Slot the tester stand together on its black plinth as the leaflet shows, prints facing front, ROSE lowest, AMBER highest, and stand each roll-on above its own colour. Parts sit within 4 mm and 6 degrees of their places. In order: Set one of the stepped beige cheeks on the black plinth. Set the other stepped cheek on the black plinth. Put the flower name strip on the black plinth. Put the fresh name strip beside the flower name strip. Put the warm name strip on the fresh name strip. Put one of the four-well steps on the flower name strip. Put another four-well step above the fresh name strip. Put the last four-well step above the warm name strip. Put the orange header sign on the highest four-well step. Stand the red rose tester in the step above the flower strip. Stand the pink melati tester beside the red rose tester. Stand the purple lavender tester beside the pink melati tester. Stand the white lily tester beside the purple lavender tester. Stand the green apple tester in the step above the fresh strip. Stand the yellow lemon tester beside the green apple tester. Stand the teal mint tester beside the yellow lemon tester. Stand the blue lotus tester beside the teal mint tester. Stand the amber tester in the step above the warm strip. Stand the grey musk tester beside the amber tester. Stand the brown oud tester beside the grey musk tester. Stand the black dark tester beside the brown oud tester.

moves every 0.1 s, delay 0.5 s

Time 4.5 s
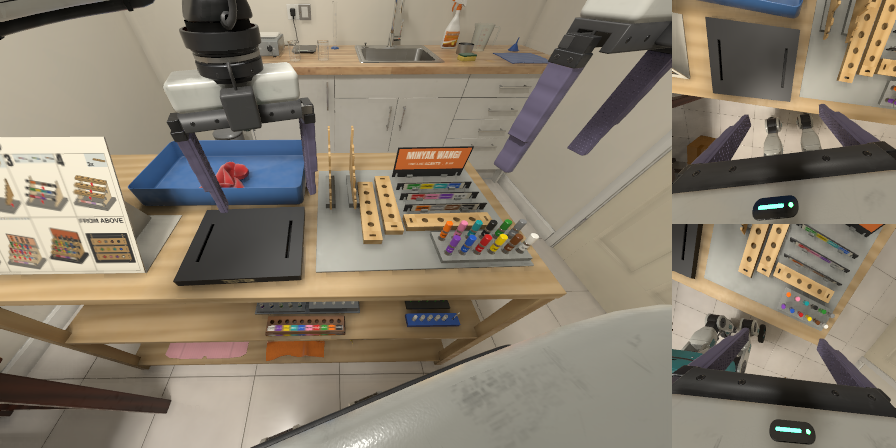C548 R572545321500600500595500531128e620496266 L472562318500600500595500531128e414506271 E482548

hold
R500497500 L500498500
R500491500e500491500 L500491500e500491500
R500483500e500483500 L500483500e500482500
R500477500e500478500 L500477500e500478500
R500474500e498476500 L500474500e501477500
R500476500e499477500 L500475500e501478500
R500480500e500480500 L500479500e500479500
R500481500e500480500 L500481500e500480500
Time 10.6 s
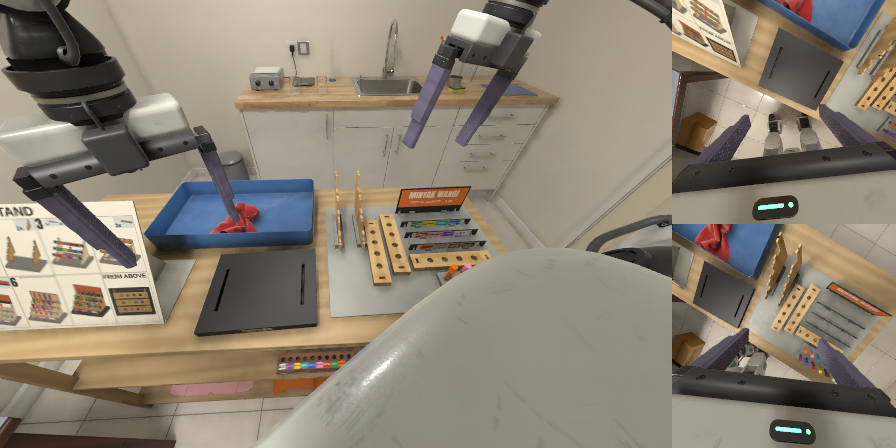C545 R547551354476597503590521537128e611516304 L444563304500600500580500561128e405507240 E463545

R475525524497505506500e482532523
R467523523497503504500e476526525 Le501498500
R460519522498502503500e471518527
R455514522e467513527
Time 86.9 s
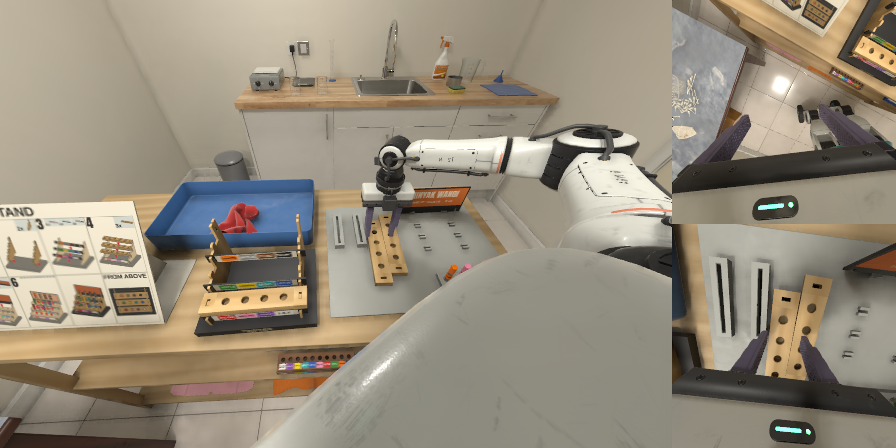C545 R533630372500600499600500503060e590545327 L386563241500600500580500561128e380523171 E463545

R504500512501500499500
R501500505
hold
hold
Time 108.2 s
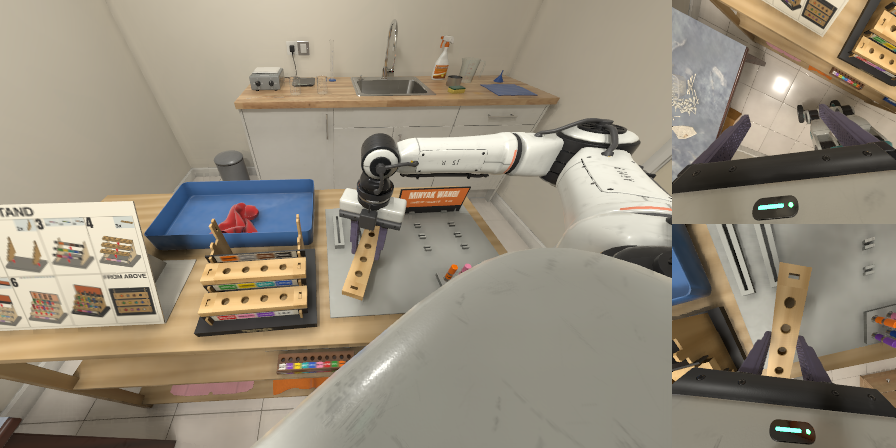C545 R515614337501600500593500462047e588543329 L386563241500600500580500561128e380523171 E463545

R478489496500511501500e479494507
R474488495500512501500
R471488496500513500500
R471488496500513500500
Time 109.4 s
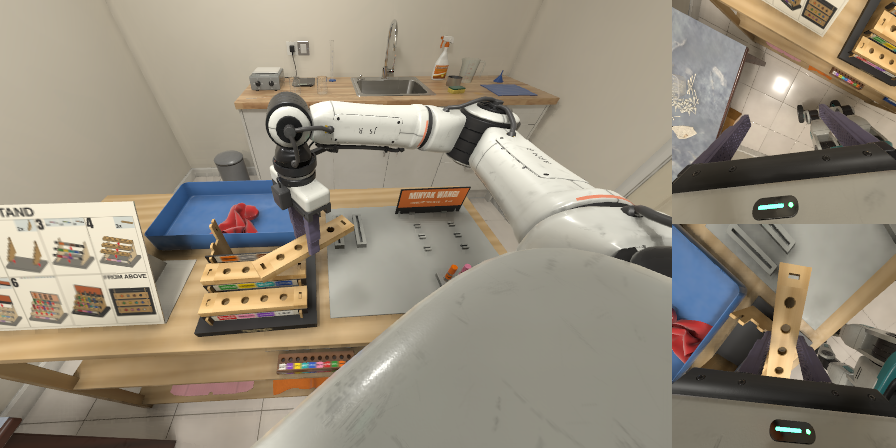C545 R479598331500600499557499418047e551540339 L386563241500600500580500561128e380523171 E463545

R466496513501517500500
R470497513501514500500
R477498512501511501500
R485501509501509501500
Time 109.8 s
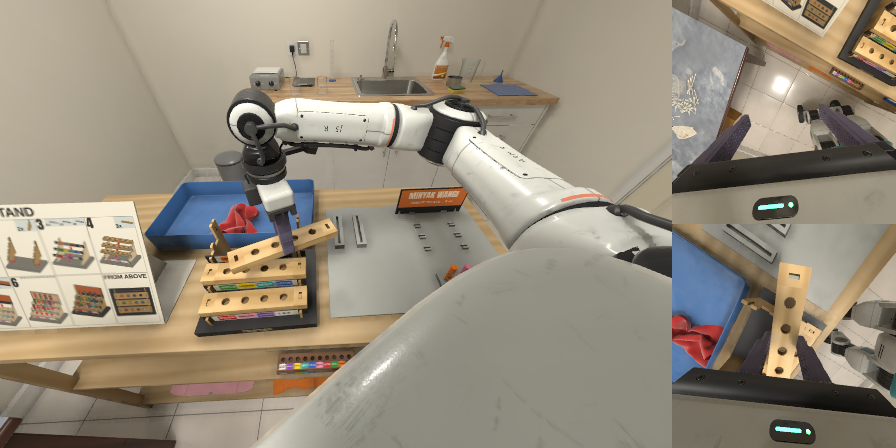C545 R467598331500600499539499408047e539539338 L386563241500600500580500561128e380523171 E463545

R491507505501506501500
R495514503
R497513502
R499507501
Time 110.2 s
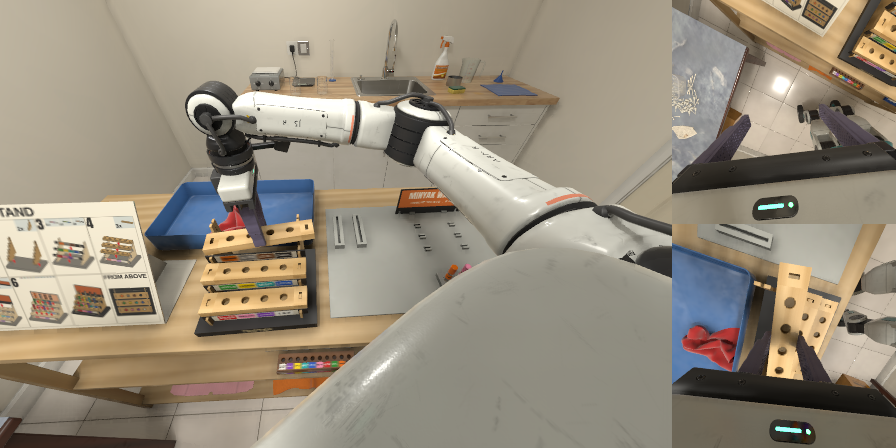C545 R453596337501600499516499401047e526538335 L386563241500600500580500561128e380523171 E463545

R500502500
hold
hold
hold
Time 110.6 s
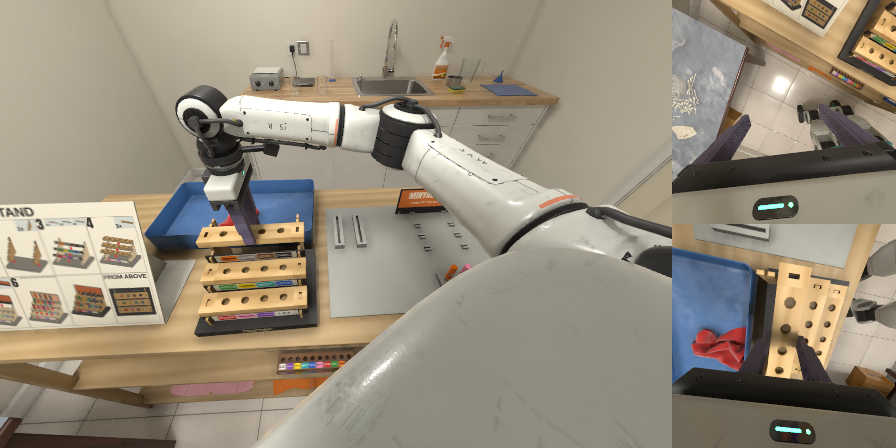C545 R449600339500600500509500400047e524540335 L386563241500600500580500561128e380523171 E463545

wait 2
R500501500
R501502500499501500500
R501504500
R500505500
R500505500
R500505500
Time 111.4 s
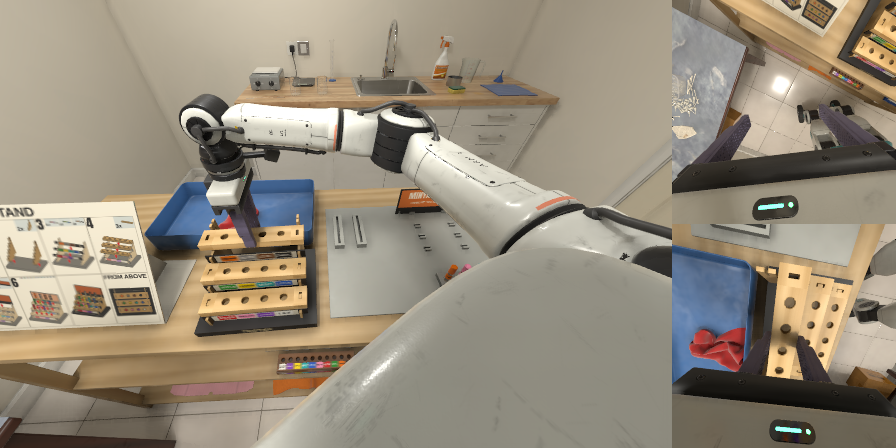C545 R449602339500600500509501400047e524540335 L386563241500600500580500561128e380523171 E463545

R500505500
R500506500
R500506500500500499500
R500505500
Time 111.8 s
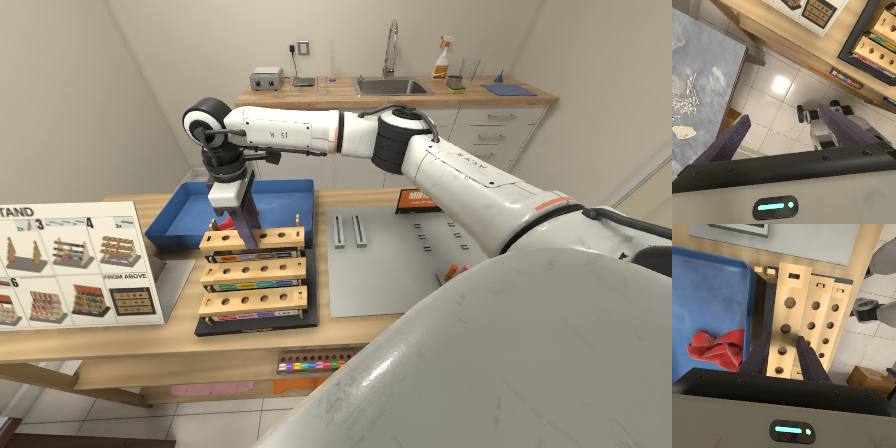C545 R449604339500600500508500400047e524541335 L386563241500600500580500561128e380523171 E463545

R500504500
hold
hold
R500500500
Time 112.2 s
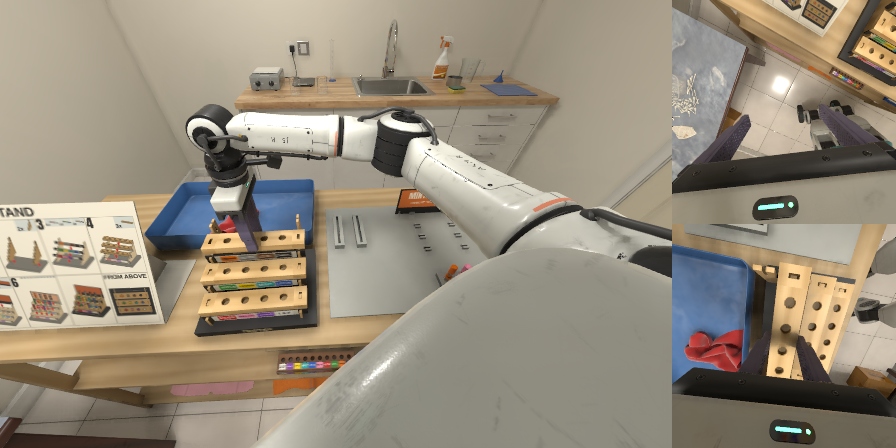C545 R449606339500600499508499400047e524543335 L386563241500600500580500561128e380523171 E463545

hold
hold
hold
hold
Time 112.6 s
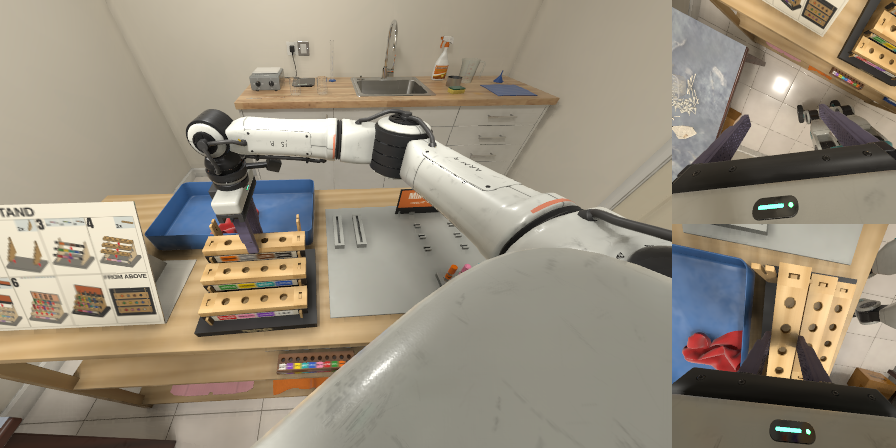C545 R449607339501600500508500400047e524543334 L386563241500600500580500561128e380523171 E463545

R500500500500500500510
R500500500500500500509
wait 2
R500496500
R500489500
R504481503
R513476507
R524476513
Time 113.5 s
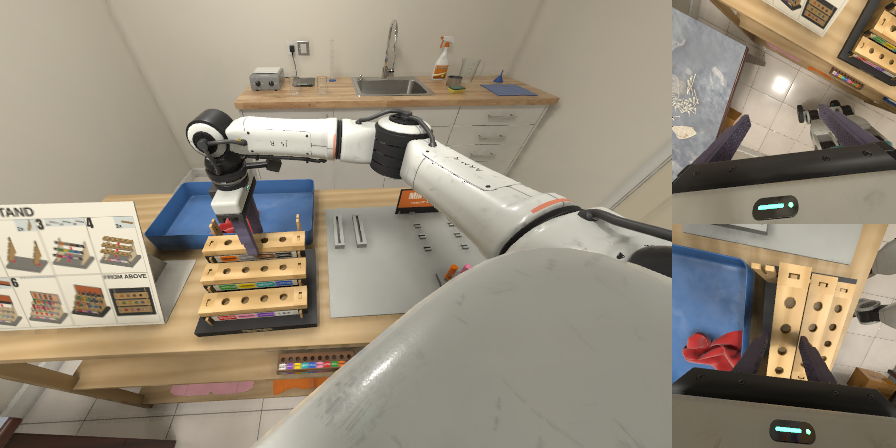C545 R449607339501600500508500400057e524543334 L386563241500600500580500561128e380523171 E463545

R536481521
R544487525500500500478
R546490526
R546494526
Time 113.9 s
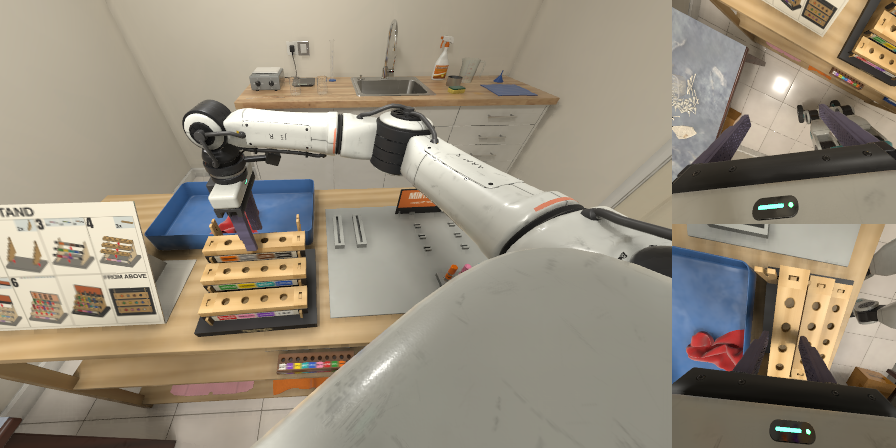C545 R451601340500600500508500400056e526539335 L386563241500600500580500561128e380523171 E463545

R547499526
R547503526
R547505526
R547506526
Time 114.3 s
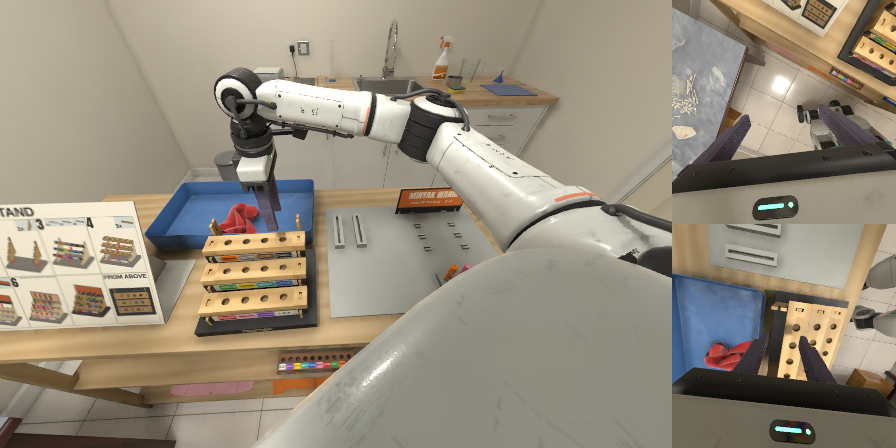C545 R467593349500600500508500400056e543537339 L386563241500600500580500561128e380523171 E463545

R547506525
R547507525500501500500
R548507525
R548507525
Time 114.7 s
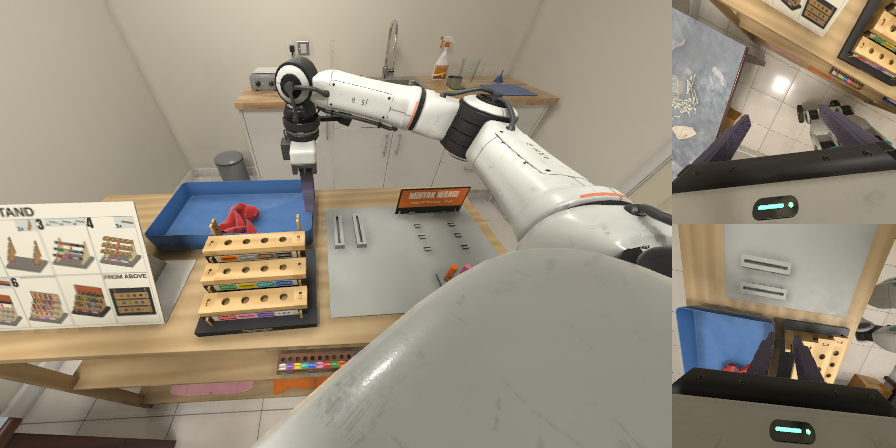C545 R487593361500600500508500400034e560538338 L386563241500600500580500561128e380523171 E463545

R547506525
R547507524
R548507524
R548506524
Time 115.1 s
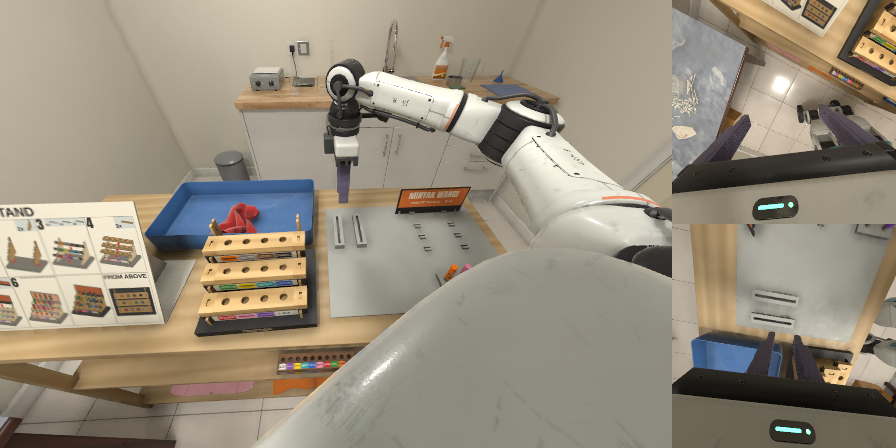C545 R508596372499600500508500400034e575539335 L386563241500600500580500561128e380523171 E463545

R548506523
R548507522
R549507522501501499500
R549506522e506497497
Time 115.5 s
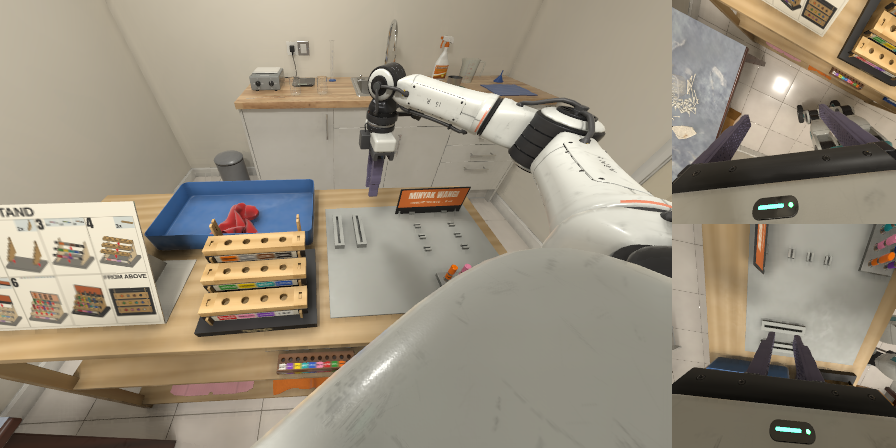C545 R529599383499600499508499400034e584540331 L386563241500600500580500561128e380523171 E463545

R549504521
R545503518
R537503514
R526506510
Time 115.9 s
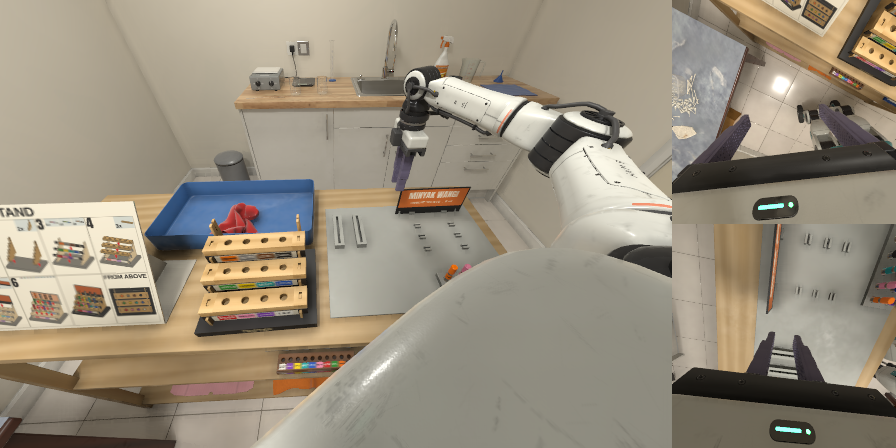C545 R550602393499600499507499400034e589540329 L386563241500600500580500561128e380523171 E463545

R514512505
R505514502
R501509501
R500503500
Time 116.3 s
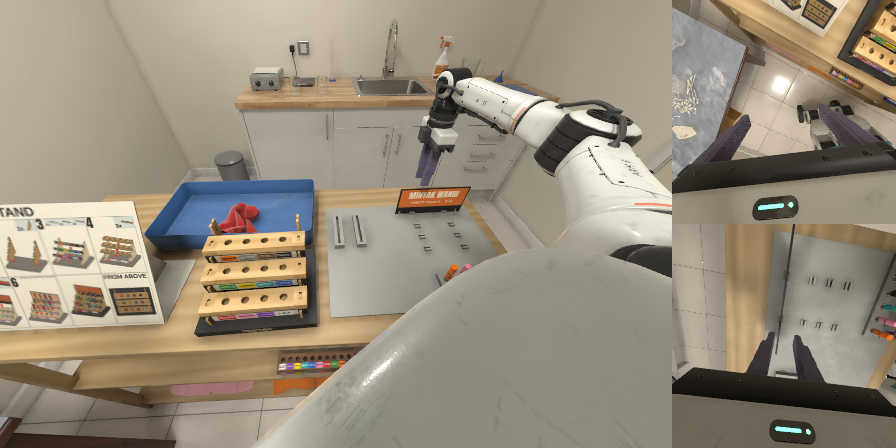C545 R571604401500600500507500400034e589539329 L386563241500600500580500561128e380523171 E463545

hold
R500500500
hold
hold
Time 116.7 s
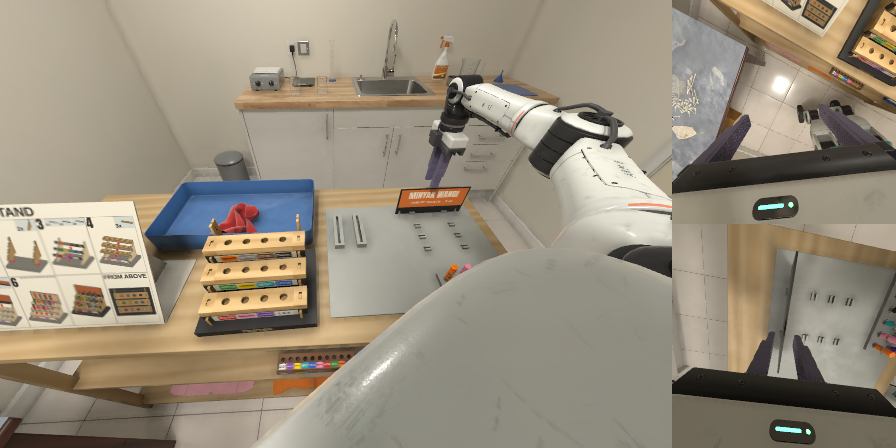C545 R576608403500600500507500400034e588541329 L386563241500600500580500561128e380523171 E463545

hold
R500508500
R500517500
R500523500
R500523500
R500517500
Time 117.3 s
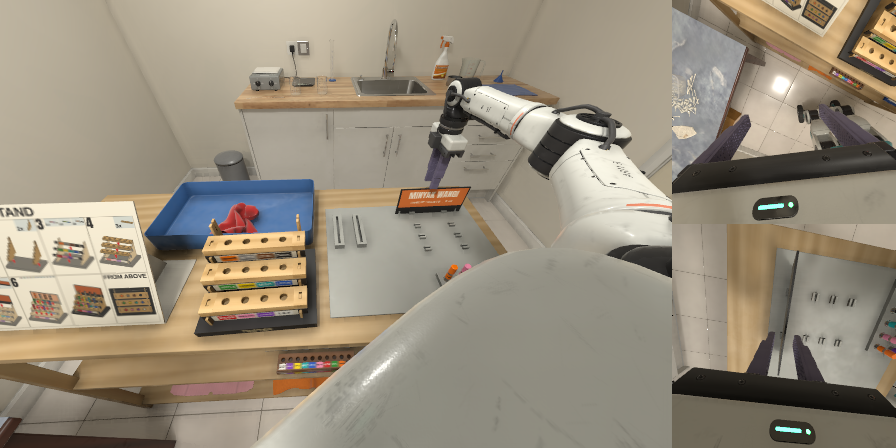C545 R576609404500600500507500400034e588541329 L386563241500600500580500561128e380523171 E463545

R501509500
R501503500
hold
R500500500500500501466
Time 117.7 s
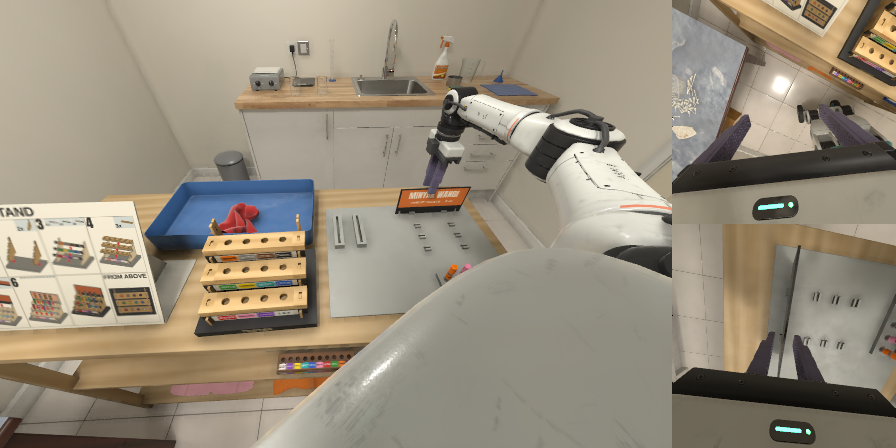C545 R576616403500600500507500400034e587544329 L386563241500600500580500561128e380523171 E463545

hold
hold
hold
hold
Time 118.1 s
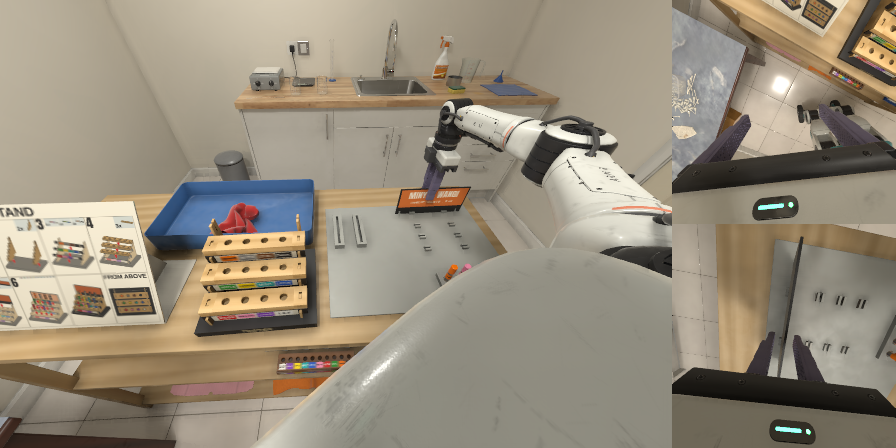C545 R577620403500600500507500400034e587544329 L386563241500600500580500561128e380523171 E463545

hold
R500498500
R500490500
R498481500
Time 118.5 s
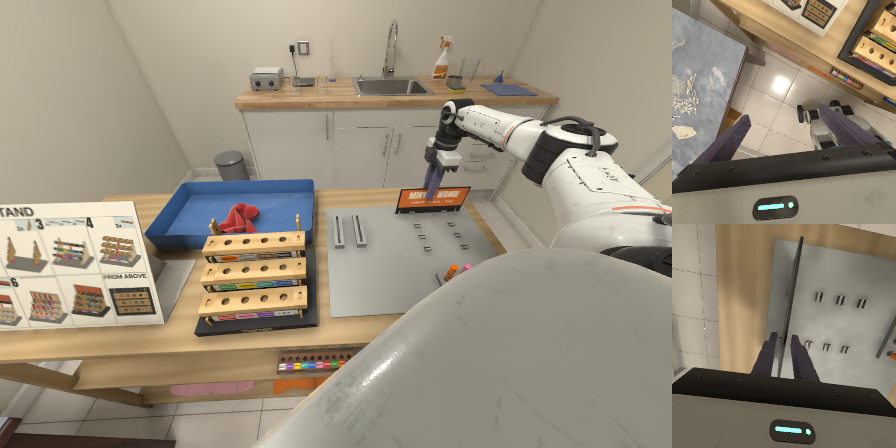C545 R577620403499600500507500400005e587544329 L386563241500600500580500561128e380523171 E463545

R492476497
R484474494
R470479490
R459485486
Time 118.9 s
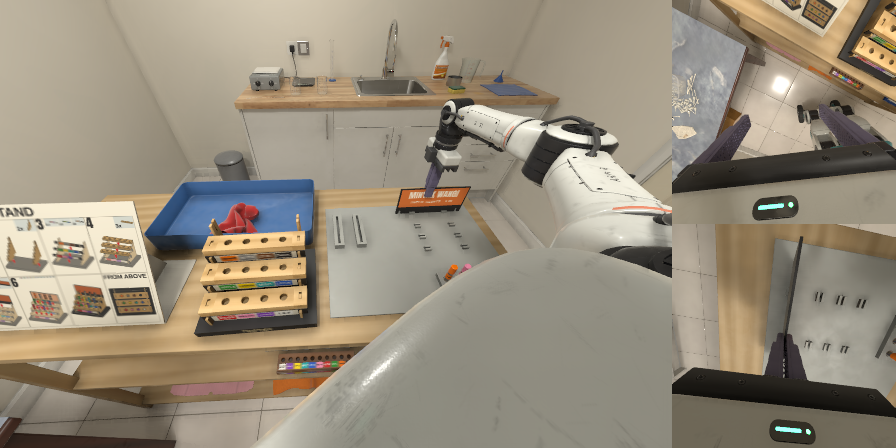C545 R576618403499600500507500400003e588544329 L386563241500600500580500561128e380523171 E463545

R453488484
R451487484499500500500
R451486483
R452484483e488495507
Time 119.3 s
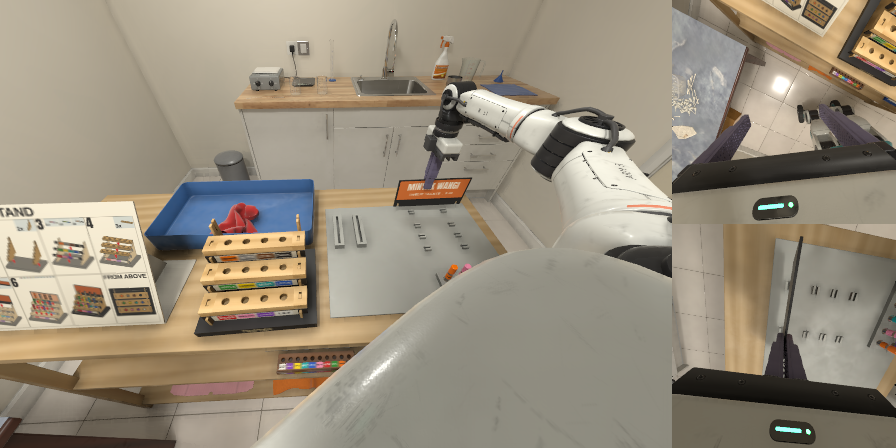C545 R569608401500600500507501400003e590541328 L386563241500600500580500561128e380523171 E463545

R452483483e486492508
R452483483e483494509
R453483483
R453483483500499500500
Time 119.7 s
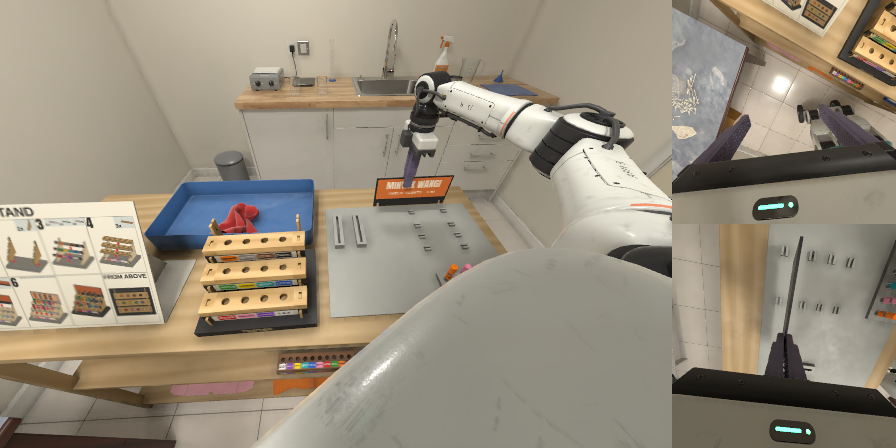C545 R548603394500600500507500400003e587540330 L386563241500600500580500561128e380523171 E463545

R453483483
R453483482
R453483482
R453482482
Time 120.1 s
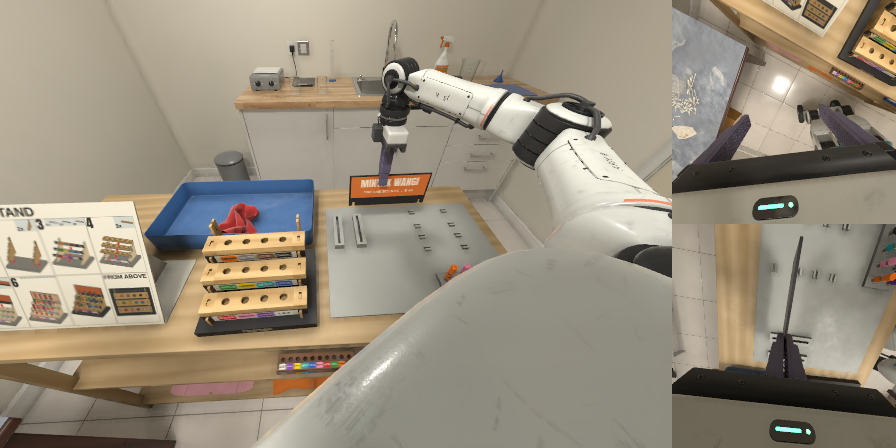C545 R527595386500600500507500400003e580538333 L386563241500600500580500561128e380523171 E463545

R453482482
R453483482
R453483481
R454483481
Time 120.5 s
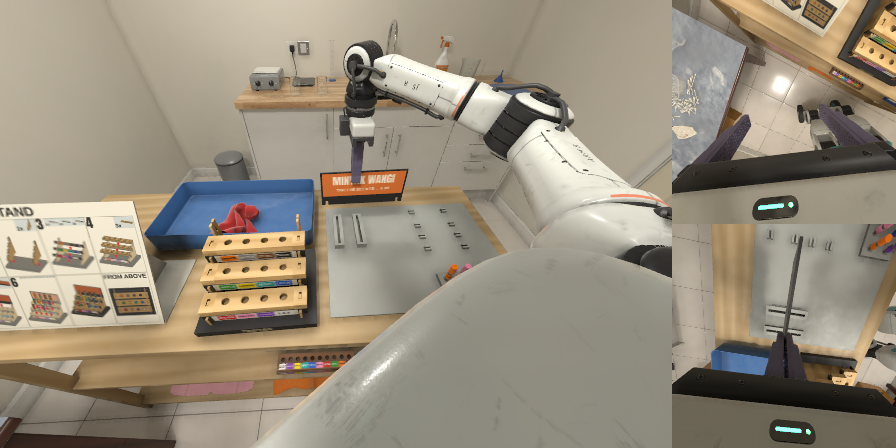C545 R507588378500600500507500400003e567535337 L386563241500600500580500561128e380523171 E463545

R454482481500499501500
R454483480e460483495
R453487479e461480491
R453490478
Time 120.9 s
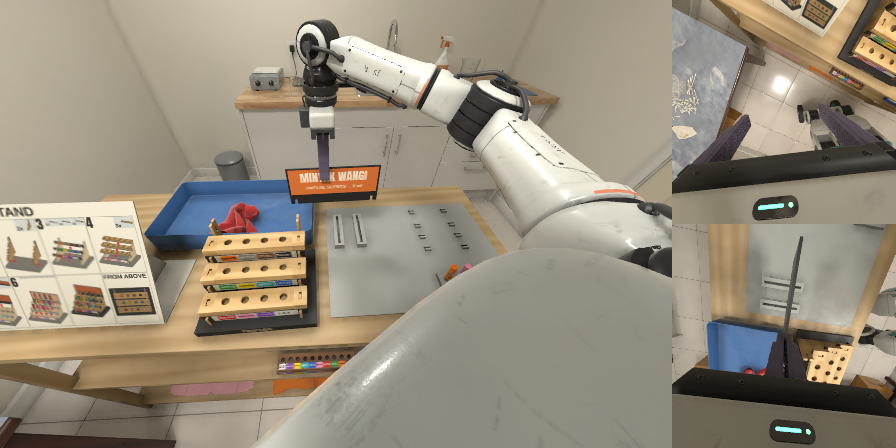C545 R486580370500600500507500400003e551532339 L386563241500600500580500561128e380523171 E463545

R454493478
R456494478
R463498480
R471502485
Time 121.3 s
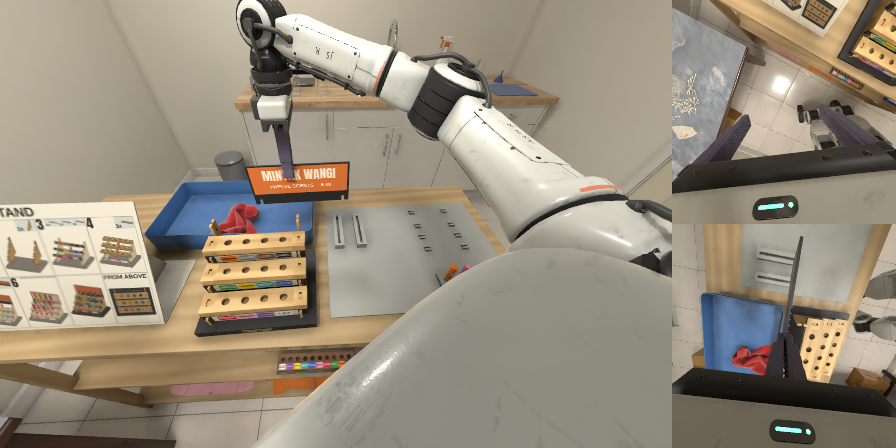C545 R465574361500600499508499400003e534525336 L386563241500600500580500561128e380523171 E463545

R483509492
R493514496
R499511499
R500504500
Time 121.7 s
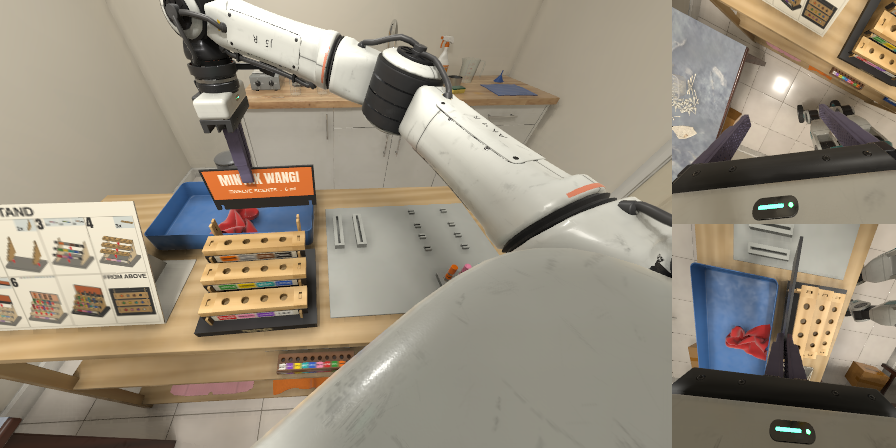C545 R447571352500600500508500400003e516522330 L386563241500600500580500561128e380523171 E463545

hold
R500500500
hold
hold
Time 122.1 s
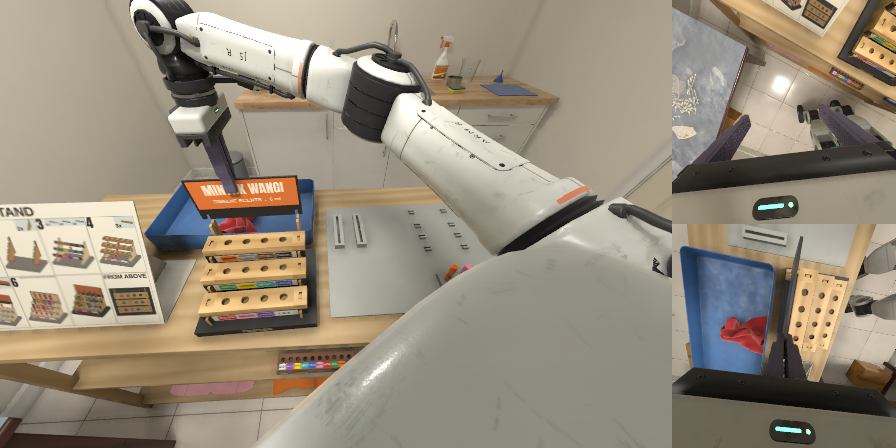C545 R442576349500600500508500400003e513524328 L386563241500600500580500561128e380523171 E463545

hold
R501501500500500499500
R501503500
R501504500
R501505500
R500505500
R500505500
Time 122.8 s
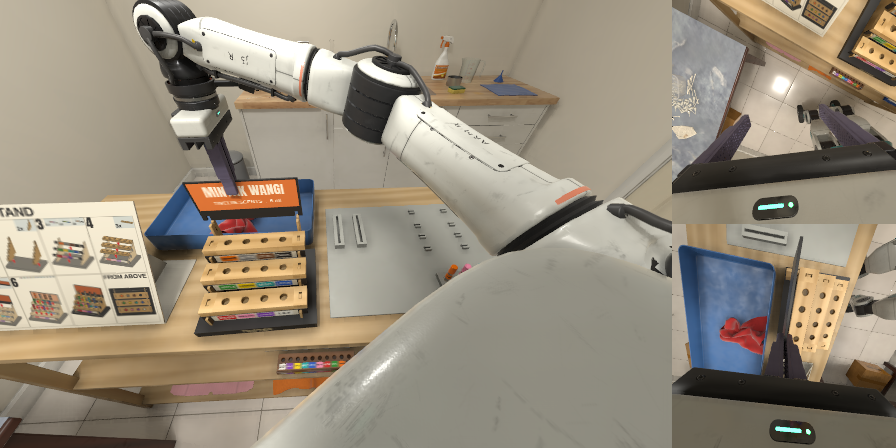C545 R442576349500600500508500400003e513525328 L386563241500600500580500561128e380523171 E463545

R500505500
R500505500
R500505500
R500505500
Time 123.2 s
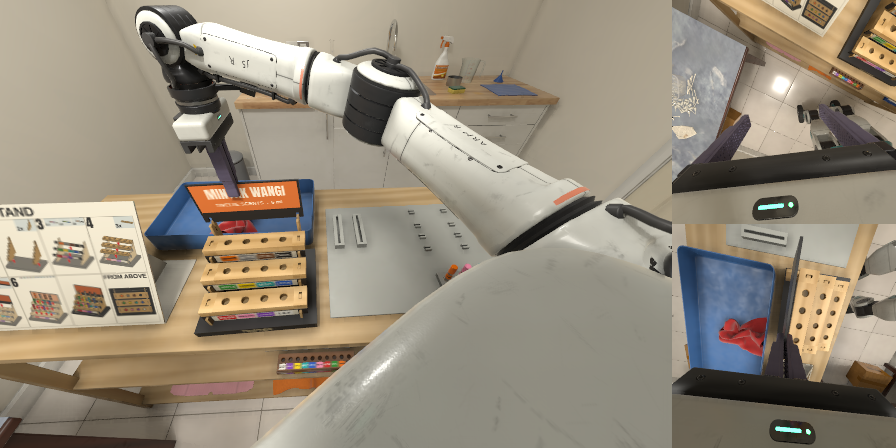C545 R442578349500600500508500400003e513526329 L386563241500600500580500561128e380523171 E463545

R500506500
R500506499
R501506500
R500505500
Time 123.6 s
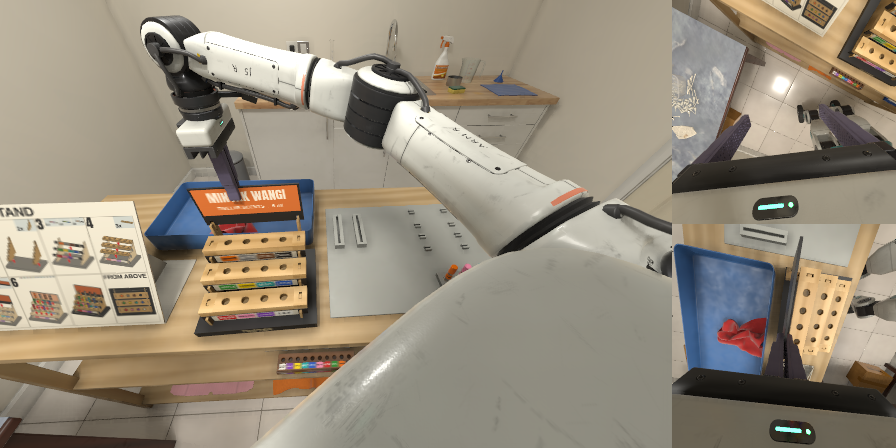C545 R442581349500600500508500400003e513527329 L386563241500600500580500561128e380523171 E463545

R500505501
R500505501
R500505500
R500505500
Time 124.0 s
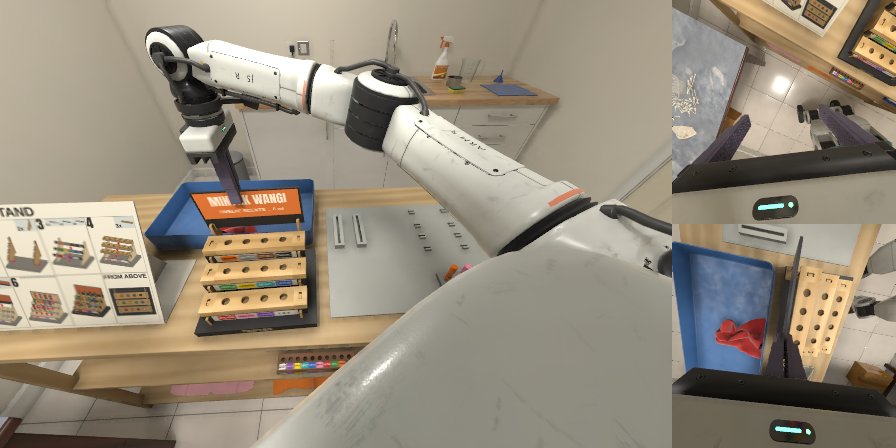C545 R442583349500600500508500400003e514528329 L386563241500600500580500561128e380523171 E463545

R501506501
R501506501
R500505500
R500505500
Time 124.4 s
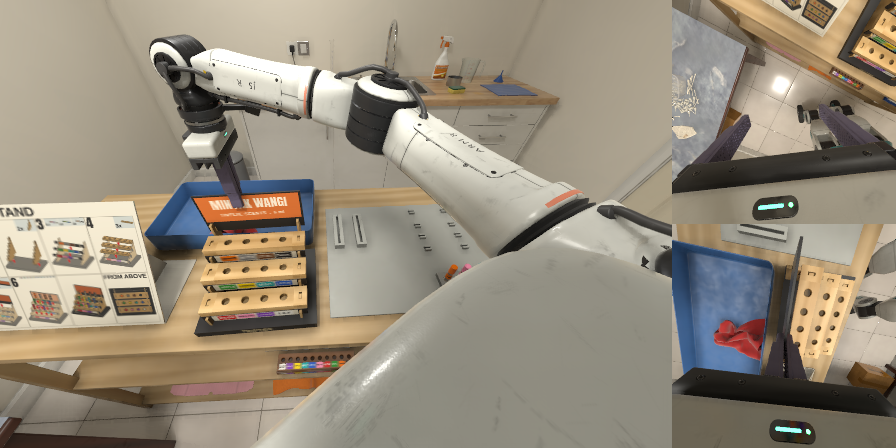C545 R442586349500600499508499400003e514530330 L386563241500600500580500561128e380523171 E463545

R500505500
hold
hold
hold
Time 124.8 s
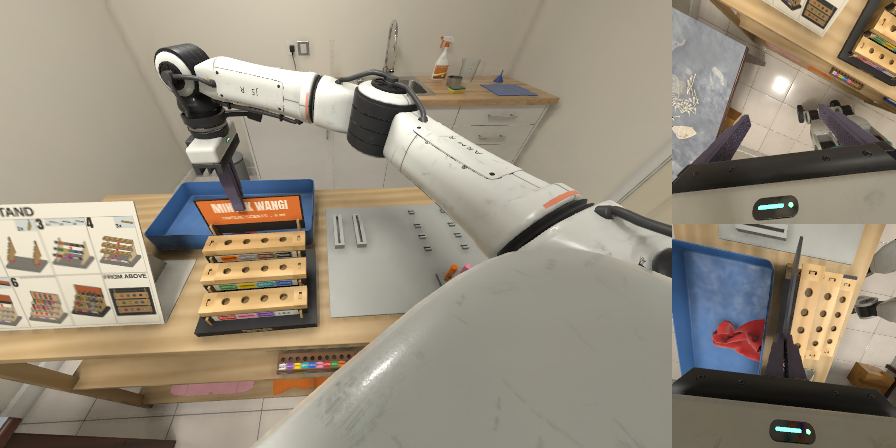C545 R442588349500600499508499400003e514531330 L386563241500600500580500561128e380523171 E463545

R500500500500500500500
hold
hold
hold
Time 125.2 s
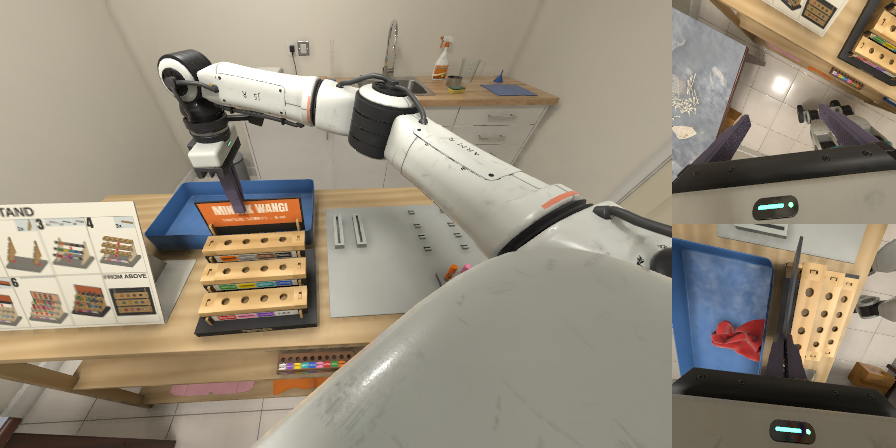C545 R442589349499600500508500400003e515531330 L386563241500600500580500561128e380523171 E463545

R500500500500500500517
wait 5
R500497500
R500489500500500499500
R501480500
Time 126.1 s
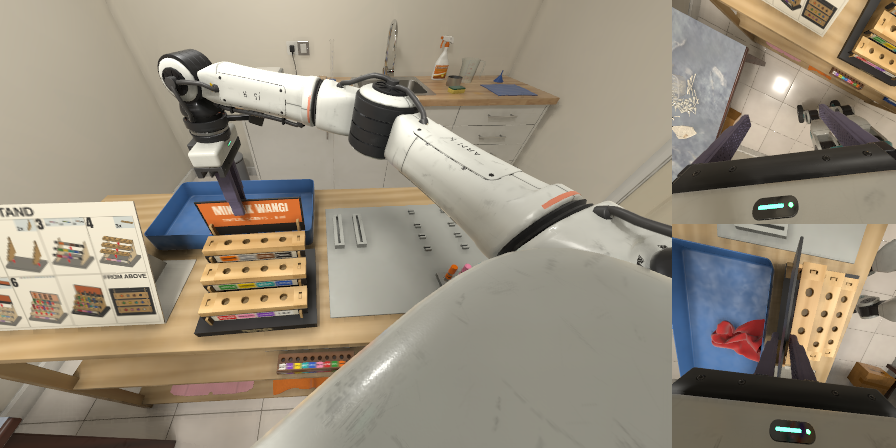C545 R442589349499600500508500400020e515531330 L386563241500600500580500561128e380523171 E463545

R502472499
R509472497
R522482493
R535493490
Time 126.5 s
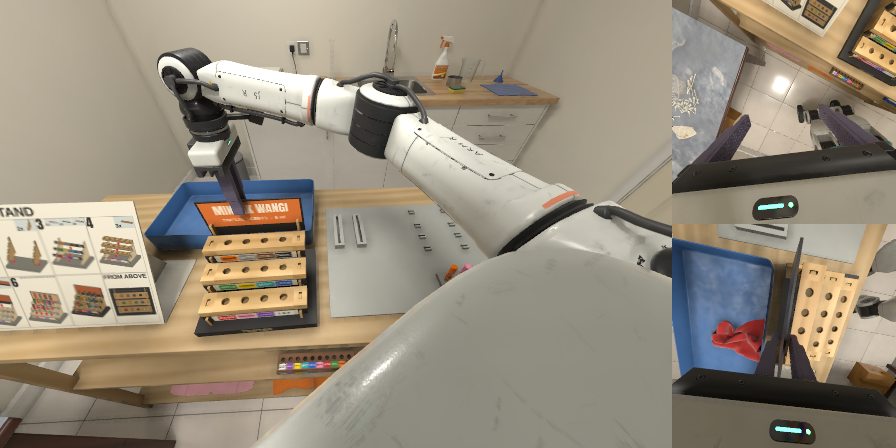C545 R442587349500600500508500400020e514530330 L386563241500600500580500561128e380523171 E463545

R545498488
R550499487500500500507e552500514
R552500487e556494509
R553503487
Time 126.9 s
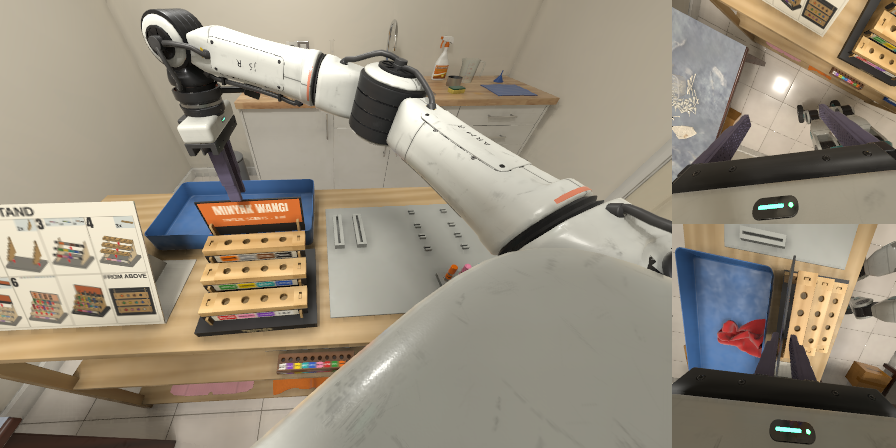C545 R447577348500600500508500400020e519525332 L386563241500600500580500561128e380523171 E463545

R553507487
R552512488
R551515489
R551516490499501499500
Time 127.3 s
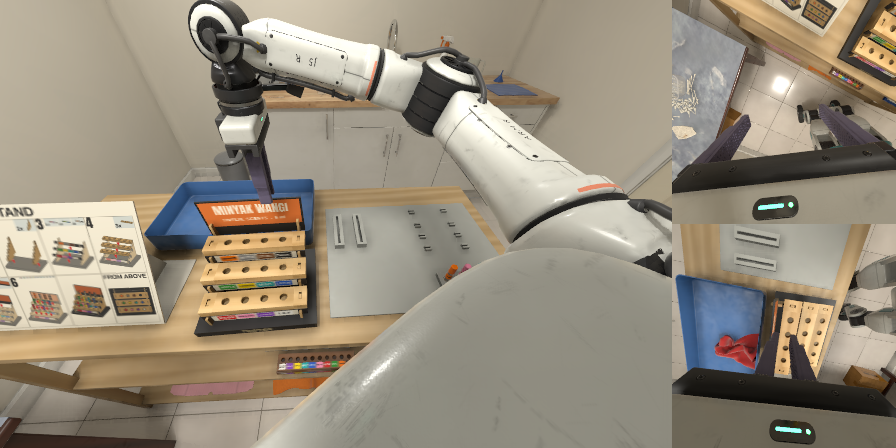C545 R468576343499600501509501400020e542525338 L386563241500600500580500561128e380523171 E463545

R551517490
R551518490
R551518491
R550517491
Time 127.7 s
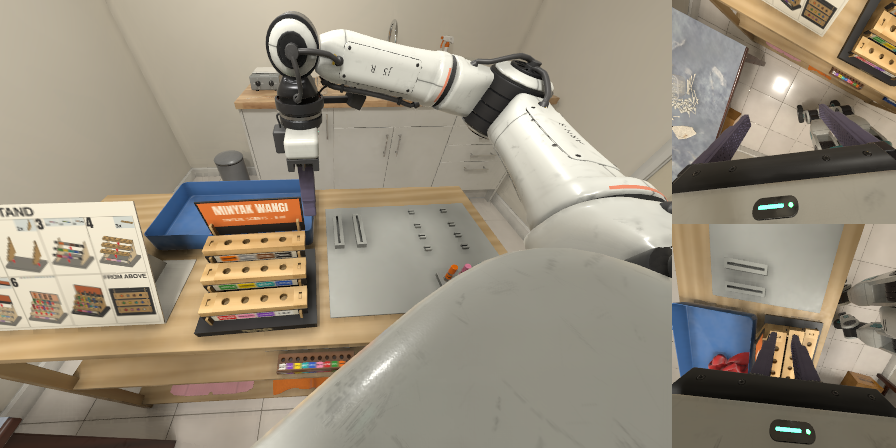C545 R490580338499600501509501400027e565528337 L386563241500600500580500561128e380523171 E463545

R550517492499500499500
R550518492
R550517492
R551517492
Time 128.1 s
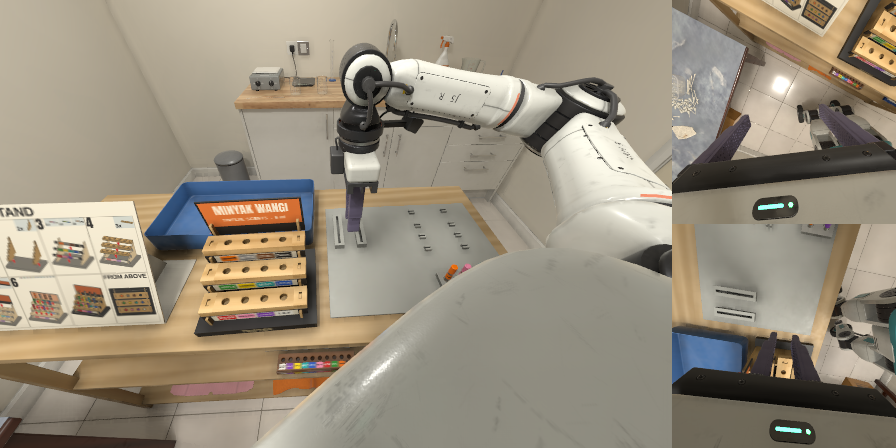C545 R513588334499600501508501400027e587534330 L386563241500600500580500561128e380523171 E463545

R550517492
R550517492
R550516493e527501446
R550516493e522502445
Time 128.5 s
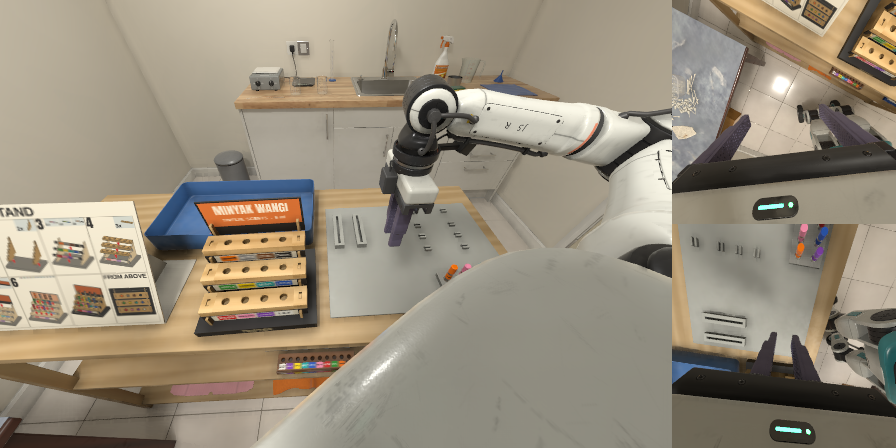C545 R535595330500600500508500400027e608537313 L386563241500600500580500561128e380523171 E463545

R550515493500501500500e515500446
R551514493e510499448
R552514493
R549514493500500499500
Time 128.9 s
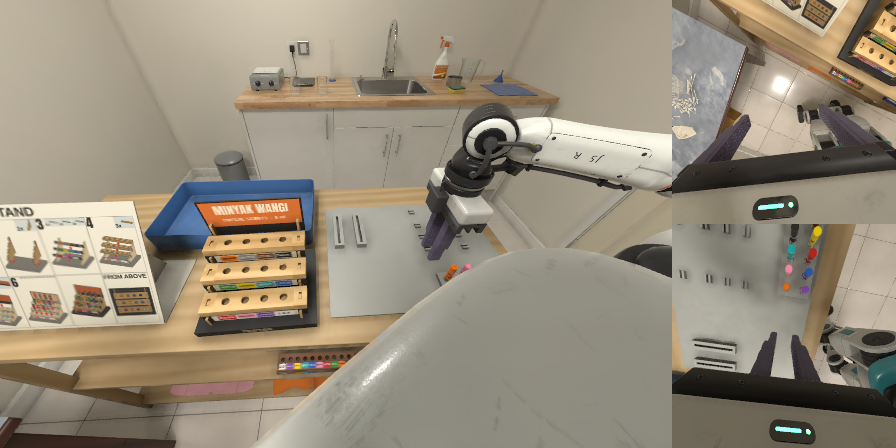C545 R557603327500600500508500400027e622537290 L386563241500600500580500561128e380523171 E463545

R542514494
R532515496e499501480
R518518498e500504490
R506516499
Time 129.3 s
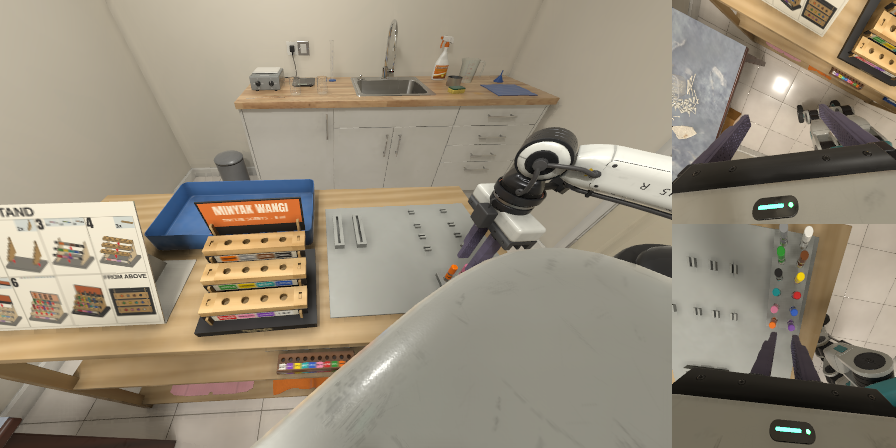C545 R579609324499600500507500400027e627537266 L386563241500600500580500561128e380523171 E463545

R501509500
R500503500
hold
hold
